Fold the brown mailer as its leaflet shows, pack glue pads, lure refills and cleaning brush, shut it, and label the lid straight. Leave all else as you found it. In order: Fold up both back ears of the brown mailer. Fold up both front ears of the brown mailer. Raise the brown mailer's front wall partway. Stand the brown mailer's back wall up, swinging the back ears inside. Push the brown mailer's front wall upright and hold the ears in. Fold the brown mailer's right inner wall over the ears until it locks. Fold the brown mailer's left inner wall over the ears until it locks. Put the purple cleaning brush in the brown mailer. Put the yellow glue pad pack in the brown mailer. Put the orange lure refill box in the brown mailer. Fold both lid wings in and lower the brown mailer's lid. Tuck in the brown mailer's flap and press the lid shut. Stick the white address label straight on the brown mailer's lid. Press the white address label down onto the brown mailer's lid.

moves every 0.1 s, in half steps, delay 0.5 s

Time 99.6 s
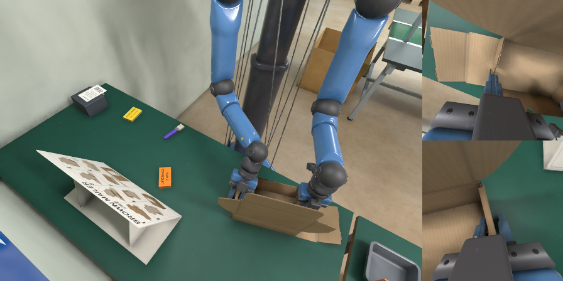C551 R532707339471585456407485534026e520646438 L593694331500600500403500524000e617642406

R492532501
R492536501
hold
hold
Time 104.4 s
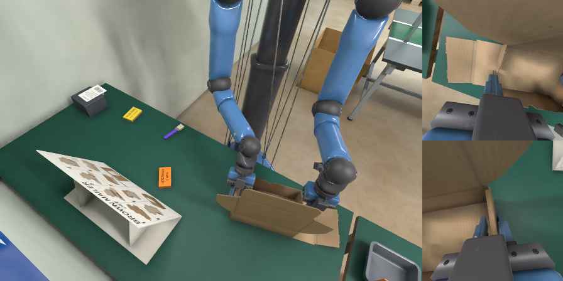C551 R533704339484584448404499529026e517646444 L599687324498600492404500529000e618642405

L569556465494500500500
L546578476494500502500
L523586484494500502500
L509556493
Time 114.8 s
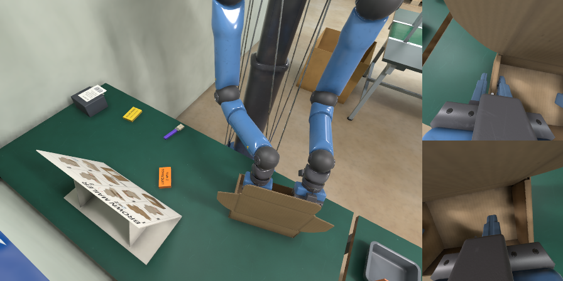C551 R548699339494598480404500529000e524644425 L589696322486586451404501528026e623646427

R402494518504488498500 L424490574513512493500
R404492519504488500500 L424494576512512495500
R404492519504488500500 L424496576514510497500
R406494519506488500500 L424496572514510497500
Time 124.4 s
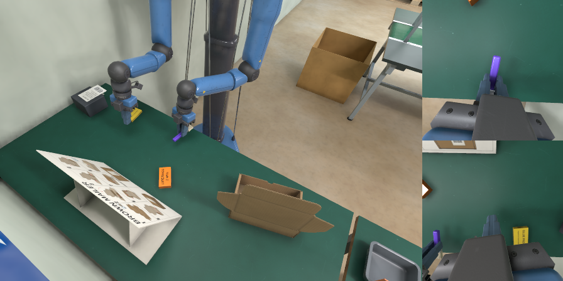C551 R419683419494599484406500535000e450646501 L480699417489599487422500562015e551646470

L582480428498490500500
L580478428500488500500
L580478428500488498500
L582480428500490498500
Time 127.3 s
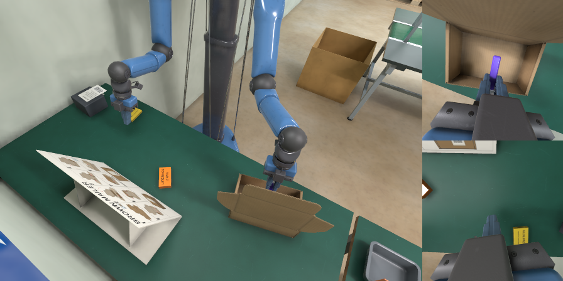C551 R419683419494599484406500535000e450646501 L563682343495598483404500529015e559636432

L500568502
L500566500
L500554500
L500538500500500500511
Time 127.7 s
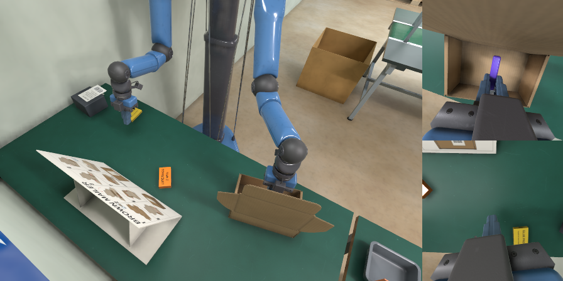C551 R419684419494599484406500535000e450646501 L563688336495599484404500529015e559633425

L500520500
hold
hold
hold
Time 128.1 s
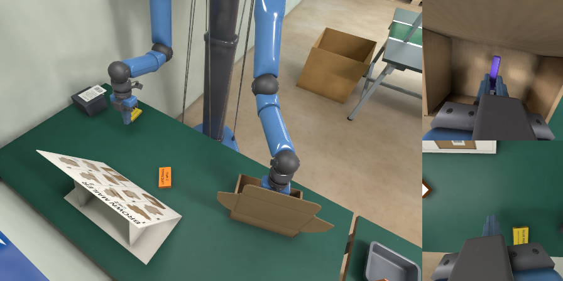C551 R419683419494599484406500535000e450646501 L563703336495599484404500529015e559632424

hold
hold
hold
hold
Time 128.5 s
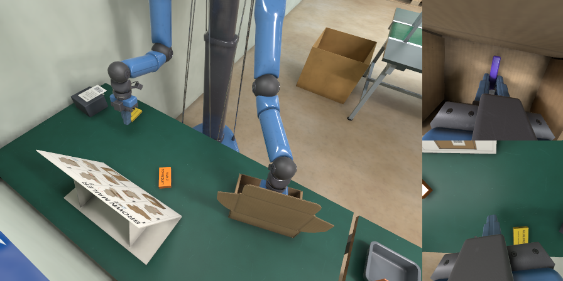C551 R419683419494599484406500535000e450646501 L563708335495599484404500529025e559631422

R493518540504504498540 L500460500
R486538579508510497540 L502420500
R483544595510512495540 L502402502
R481542595510512495540 L493408508498498500540
R481544593510512495540 L457440517500494500540
R483546591510512495540 L418476528502490500540
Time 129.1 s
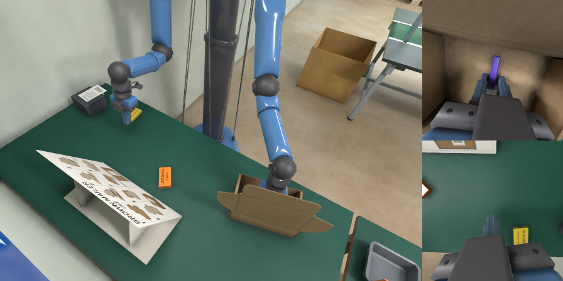C551 R419684420494599484407500536000e451646503 L563707335495599484404500529026e559632423

R483544589510512495534 L399492534500488498540
R482540583510512497500 L397496538500488498536
R490524553 L399498536500490500500
R497508518504502500500 L399502536500490500500
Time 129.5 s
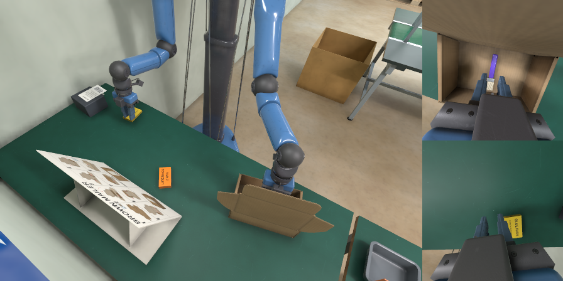C551 R416692438497600491410501543031e455646512 L563689336495598482404501529026e559633426

R500500502502500500500 L401508536500488500500
L401512534500488500500
L399516534500488502500
L401518536500488502500
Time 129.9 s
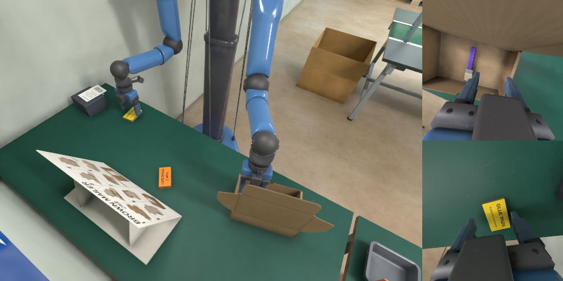C551 R412702457500600499414501551079e462645520 L543686343498598482402502521065e551637432

L401520536502490502500
L401522534500490502500
L403526535500488502500
L403528535500488502500
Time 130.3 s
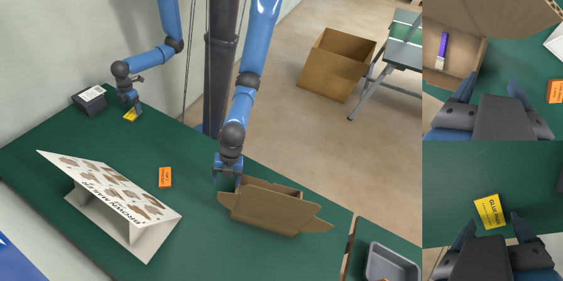C551 R411703460500600500414500552079e462645521 L521687350500598482401502512072e544638437

L403530535500488502500
L403530535500490502500
L403530535500490502500
L409528533500490502500
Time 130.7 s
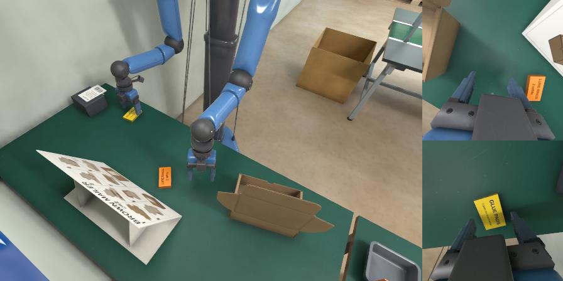C551 R411703460500600500414500552079e462645521 L496693359501598482400501502072e534637439

L444516520
L483504507500498502500
hold
hold
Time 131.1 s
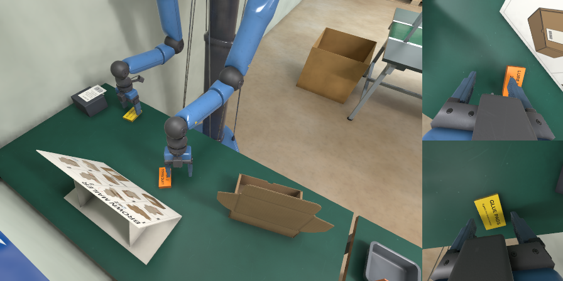C551 R411703459500600500414500552079e462645521 L477699366502598482400501494072e526635438

hold
L500500500
R498504496500494500500 L496502494
R497508492500482500500 L493508481500498500500
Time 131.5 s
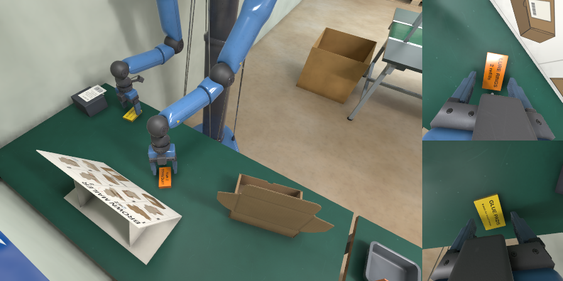C551 R411703459500600500414500552079e462645521 L464703370502598482401500489072e519631436

R497514492500482500500 L494514479
R500520494 L499520490
R502524498500498500500 L500524498
R500524500 L500524502500500500500
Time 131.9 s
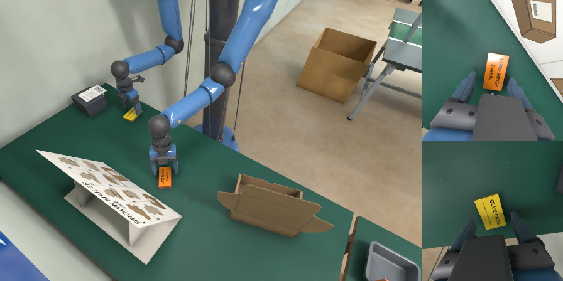C551 R411703459500600500414500552079e462645521 L465703370502598482401500489072e519631437

R500518502 L500516502
hold
L502502500
R500500500500500500472 L502500500500500500472
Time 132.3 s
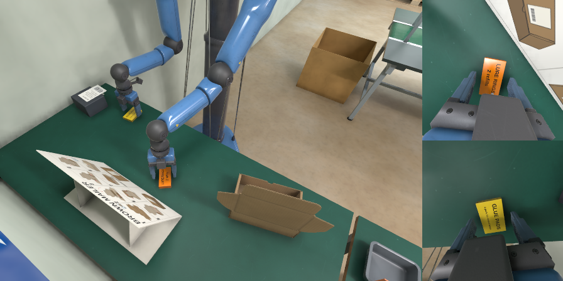C551 R411706458500600500410500543079e461645520 L464706367502598482401500488072e516628433

L500500500
R500498500
hold
hold
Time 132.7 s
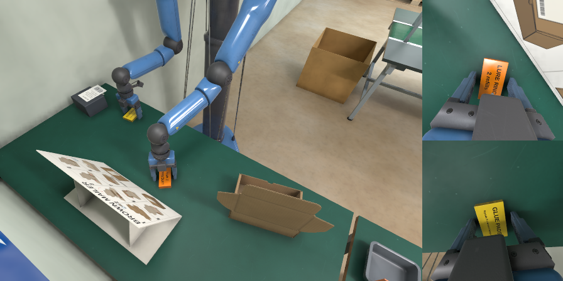C551 R411710458500600500410500543079e461645520 L464709367502598482401500488072e515627432

hold
hold
R500500500500500500497
L500500500500500500496
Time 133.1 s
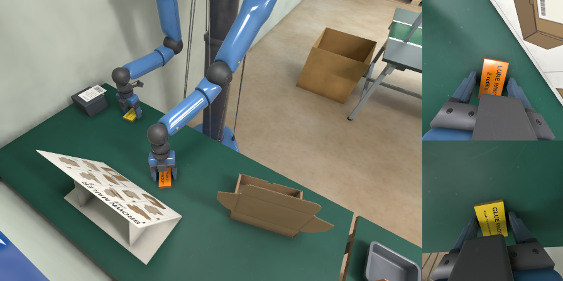C551 R411710458500600500410500543063e461645520 L464710367502598482401500488063e515627432

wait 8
R502500498 L502500498
hold
hold
hold
R500470500 L500472500
R504444496 L506444502
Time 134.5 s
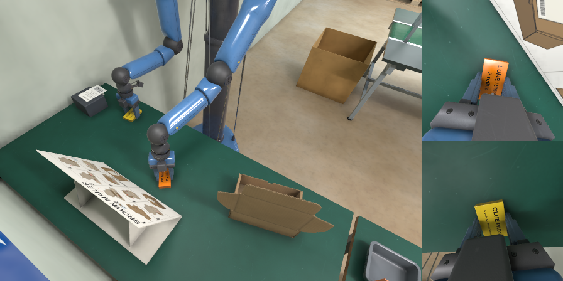C551 R411710458500600500410500543053e461645520 L464710367502598482401500488046e515626432

R524446472498500502500 L535444509498508500500
R548462446496502502500 L567456517494516500500
R562468431494502502500 L584460523492520501500
R564468429494502502500 L589460521492520501500
R562468427494502502500 L589462521494520500500
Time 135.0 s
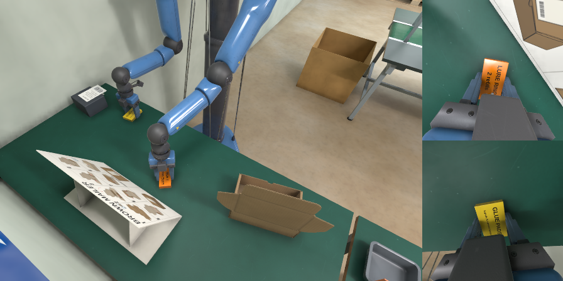C551 R411706458500600500410500543053e461645520 L464705367502598482401500488046e517629434

R560468426494502502500 L587462521494520500500
R560468426494502502500 L587462521492522499500
R562468429494502500500 L587462521492522499500
R562468429492500499500 L587462521492520499500
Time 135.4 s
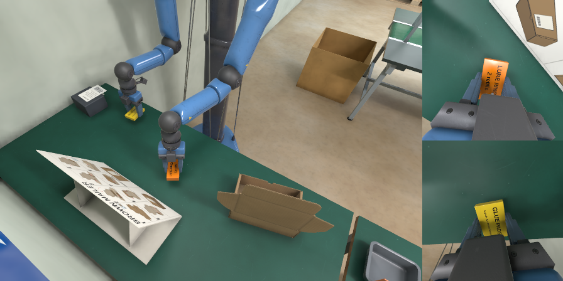C551 R420698448499600498410500543053e458646519 L475696370499598478400499498046e529637443

R562468427492500501500 L587460521492520499500
R564468427494502502500 L586460523492520499500
R562468429494502502500 L581464520494520500500
R562468429494502502500 L551478512496512500500
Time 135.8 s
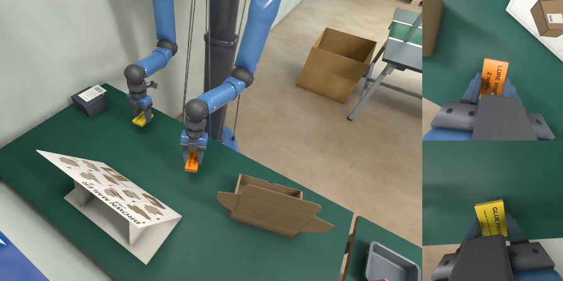C551 R434691432497600494411500545053e454646512 L494688375495596473401498514046e543644455

R562468429494502502500 L518492505498504500500
R560468426494502502500 L502498500
R560468426494502502500
R562468429494500502500
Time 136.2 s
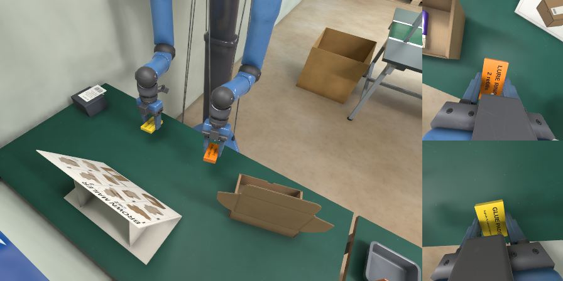C551 R449683414495599488411501546053e454645496 L516678380489594468405500532046e554646470

R559470432494500500500
R537480457
R513490487498500500500
R500498500
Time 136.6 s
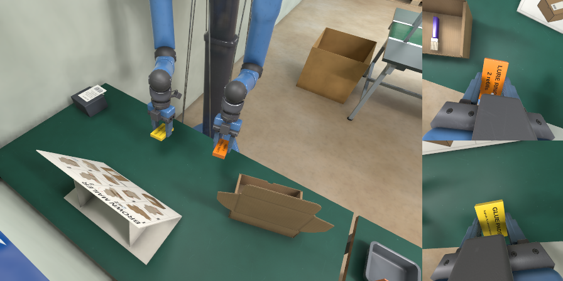C551 R461677400493599485412502547053e457643485 L520676381488594467406500535046e554646471

hold
R498500502
L500500500
B501503501
